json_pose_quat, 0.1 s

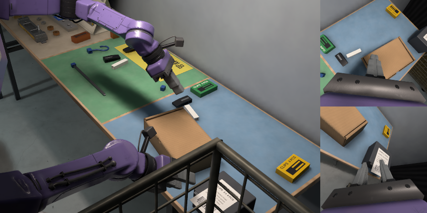R 573 -320 924, 76 14 -63, 63 -39 67, 35. L 639 10 970, 52 -24 -82, -42 -91 0, 0. Base. Camera 384 -924 1632, 16 78 -60, 98 -20 1
{"right": {"position": [0.573, -0.320, 0.924], "rotation": [0.178, 0.738, 0.521, 0.390], "gripper": 0.035}, "left": {"position": [0.639, 0.010, 0.970], "rotation": [0.065, 0.931, -0.205, 0.295], "gripper": 0.000}, "base": [0.000, 0.000, 0.000]}

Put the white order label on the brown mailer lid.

{"right": {"position": [0.568, -0.340, 0.923], "rotation": [0.221, 0.667, 0.567, 0.430]}, "left": {"position": [0.639, 0.009, 0.970]}, "base": [0.000, 0.000, 0.001]}
